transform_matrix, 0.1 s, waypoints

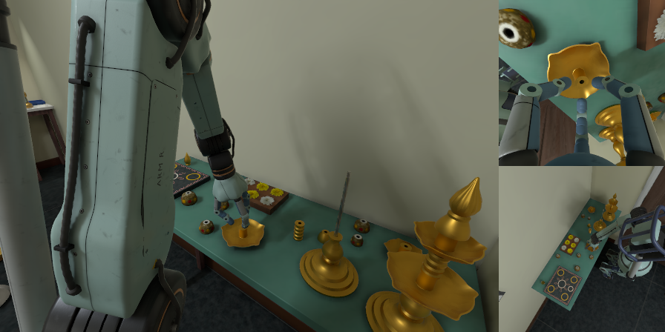R 316 108 67, 14 -20 -97, 56 -79 24, 37, tips 0 -27 146, 23 13 147, -23 13 147. Base. Camera -81 -229 489, 72 55 -44, 61 -80 0
matrix: 0.813 0.564 0.143 0.316 0.582 -0.789 -0.197 0.108 0.001 0.243 -0.970 0.067; gripper: 0.037; thumb: 0.000 -0.027 0.146; index: 0.023 0.013 0.147; middle: -0.023 0.013 0.147
base: 0.000 0.000 0.000

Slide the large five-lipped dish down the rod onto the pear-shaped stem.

matrix: 0.812 0.566 0.142 0.318 0.583 -0.787 -0.200 0.103 -0.001 0.246 -0.969 0.036; gripper: 0.038; index: 0.023 0.014 0.147; middle: -0.023 0.014 0.147
